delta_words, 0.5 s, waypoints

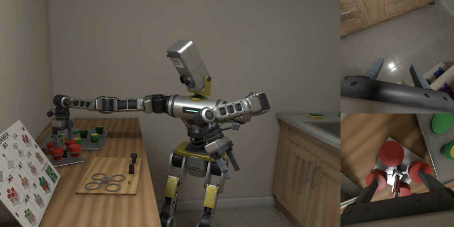R -512 514 1378, 0 100 -1, 21 1 98, 110. L 233 428 928, 49 81 -32, -55 0 -83, 72. Base. Camera 607, 1 24 97, 100 -4 0

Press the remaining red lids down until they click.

R left 1 down 10 tipaway 1 tipright 1 L left 3 near 1 cw 1 B500500500
